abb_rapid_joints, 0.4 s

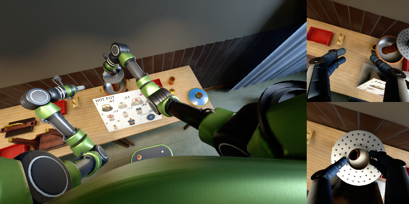R joints -26 41 67 40 -87 86, 682 147 267, 35 17 -92, 45 -89 1, 50, tips 0 -33 145, 12 34 146, -12 34 146. L joints 28 7 127 48 -102 89, 542 353 322, 55 15 -82, 27 -96 0, 58, tips 0 38 146, 12 -37 147, -12 -37 147. Torso joints 722. Base. Camera 96 -11 907, 43 -10 -90, -22 -98 0
T_ROB_R: MoveAbsJ [-25.6,41.2,66.5,40.2,-86.7,85.6], vmax, fine, tool0;
T_ROB_R: g_MoveTo 50.4;
T_ROB_R: Set_thumb [0.0,-33.2,144.9];
T_ROB_R: Set_index [11.5,34.3,146.4];
T_ROB_R: Set_middle [-11.5,34.2,146.3];
T_ROB_L: MoveAbsJ [27.5,6.9,126.8,47.7,-102.5,89.5], vmax, fine, tool0;
T_ROB_L: g_MoveTo 57.9;
T_ROB_L: Set_thumb [0.0,38.2,145.7];
T_ROB_L: Set_index [11.5,-36.7,146.5];
T_ROB_L: Set_middle [-11.5,-36.9,146.7];
Set_torso [722.3];
Set_base [0.0,0.0,0.0];

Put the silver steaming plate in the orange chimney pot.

T_ROB_R: MoveAbsJ [-27.4,42.4,61.2,40.9,-83.5,82.8], vmax, fine, tool0;
T_ROB_R: g_MoveTo 35.5;
T_ROB_R: Set_thumb [0.0,-11.4,139.0];
T_ROB_R: Set_index [11.5,16.3,142.5];
T_ROB_R: Set_middle [-11.5,17.3,143.0];
T_ROB_L: MoveAbsJ [27.5,6.9,126.9,47.7,-102.5,89.5], vmax, fine, tool0;
T_ROB_L: g_MoveTo 57.7;
T_ROB_L: Set_thumb [0.0,38.0,145.3];
T_ROB_L: Set_middle [-11.5,-37.3,146.7];
